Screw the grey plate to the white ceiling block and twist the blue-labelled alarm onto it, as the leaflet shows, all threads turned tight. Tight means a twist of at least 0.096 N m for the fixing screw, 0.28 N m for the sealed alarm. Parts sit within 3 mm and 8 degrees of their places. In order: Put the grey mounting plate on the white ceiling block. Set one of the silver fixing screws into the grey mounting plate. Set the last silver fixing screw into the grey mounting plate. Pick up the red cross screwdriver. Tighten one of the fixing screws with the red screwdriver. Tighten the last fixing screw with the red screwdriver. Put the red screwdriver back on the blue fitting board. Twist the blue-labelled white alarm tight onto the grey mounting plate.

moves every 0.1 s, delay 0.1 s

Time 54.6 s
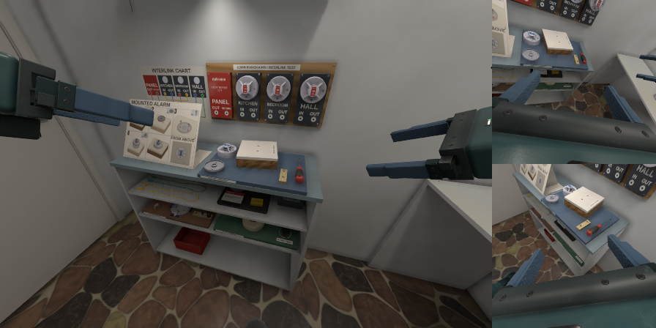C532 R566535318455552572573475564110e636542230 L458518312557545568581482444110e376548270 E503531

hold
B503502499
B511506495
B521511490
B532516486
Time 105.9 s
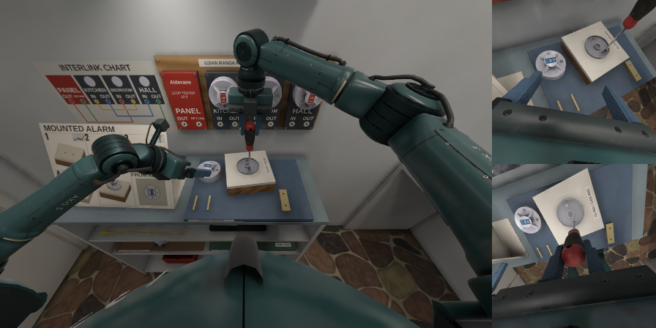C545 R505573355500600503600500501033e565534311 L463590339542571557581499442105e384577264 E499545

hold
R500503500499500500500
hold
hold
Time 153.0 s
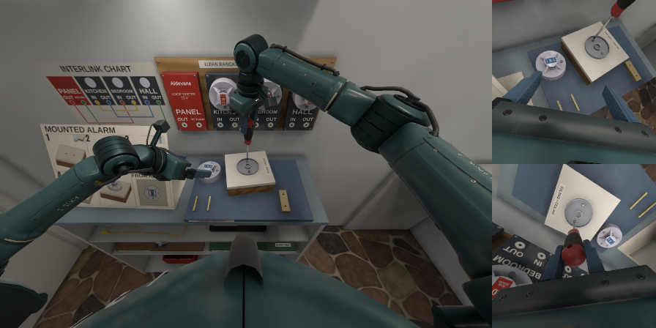C545 R504575364498599516440512421032e563538311 L463591339542571557581499442105e384578264 E499545

R499500499501450492500
R500504500501469495500
R500507501501492499500e503500499
R500506501500519503500
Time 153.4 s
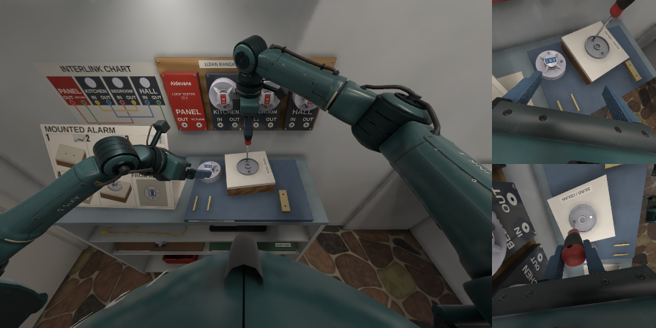C545 R504576364498599516504516401032e563538311 L463591339542571557581499442105e384578264 E499545

R501504502499540507500
R501503503499549508500
R501503502499548508500
R500503501500531505500
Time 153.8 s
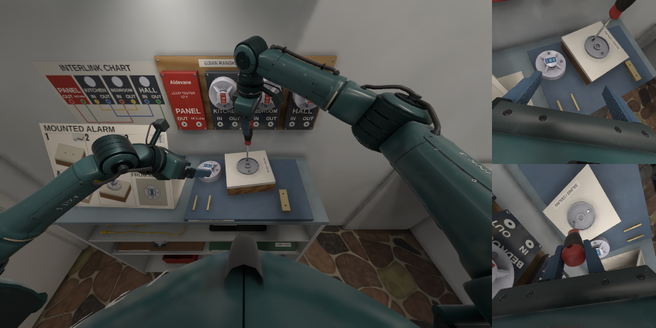C545 R504576365498599516458513410032e563538311 L463590339542571557581499442105e384577264 E499545

R500503501
hold
hold
R500503502500509502500
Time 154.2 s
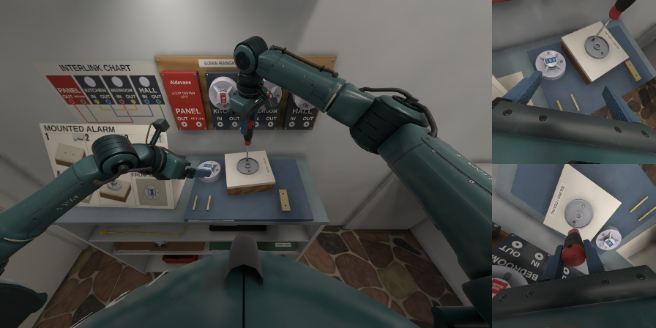C545 R504576365498599516435511424032e563539311 L463590339542571557581499442105e384577264 E499545

R500503502500517503500e501500500
R500503501500519503500
R501503501500519503500
R501503501500520503500
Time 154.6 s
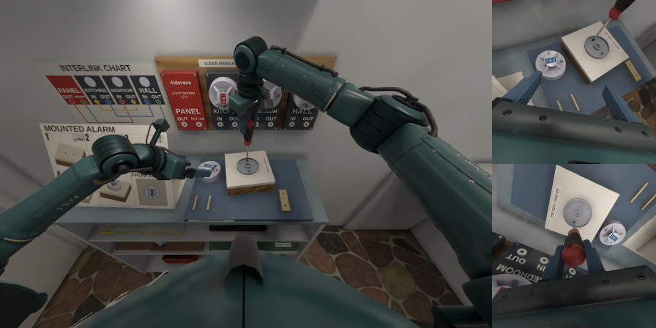C545 R504576365498599516422508438032e563539311 L463591339542571557581499442105e384577264 E499545

R501503501500520503500
R500503501500520503500
R500503501500519503500
R500503501500520503500
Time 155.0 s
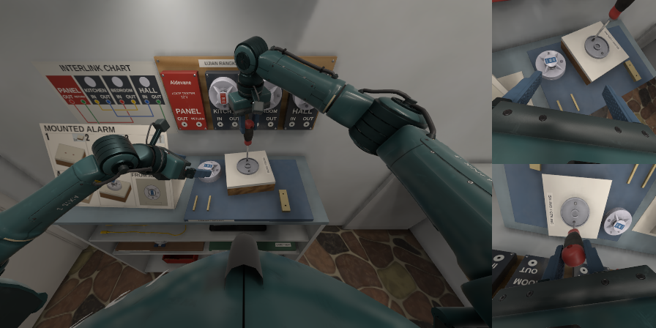C545 R504576365498599516407504462032e563540311 L463591339542571557581499442105e384577264 E499545

R501503501500520504500
R501503501500520504500
R501503501500519504500
R500503501500519503500e501500500
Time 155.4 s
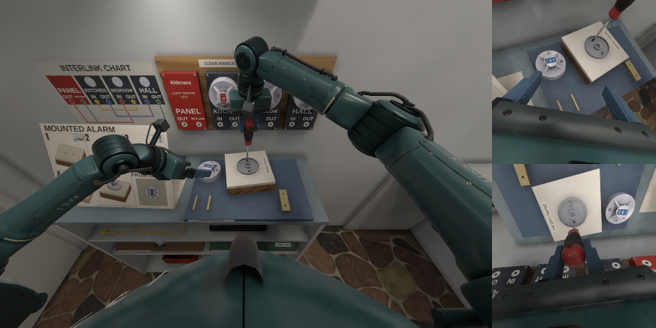C545 R504576365498599516401499490032e563541311 L463591339542571557581499442105e384577264 E499545

R500503501500520503500
R500503501500520504500
R500503501500520504500
R500503501500520504500
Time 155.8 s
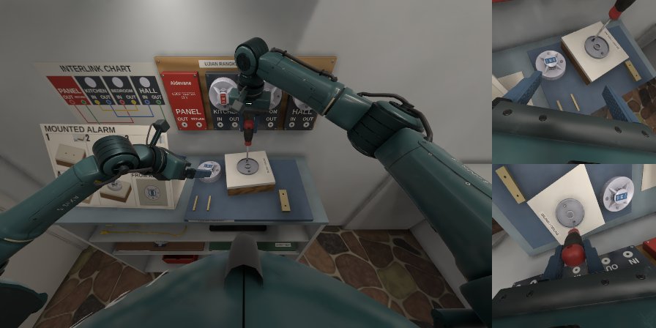C545 R505576365498599516402495518032e563541311 L463591339542571557581499442105e384578264 E499545

R499503501500519503500
R499503501500519503500
R500503501500520504500
R500503501500519504500
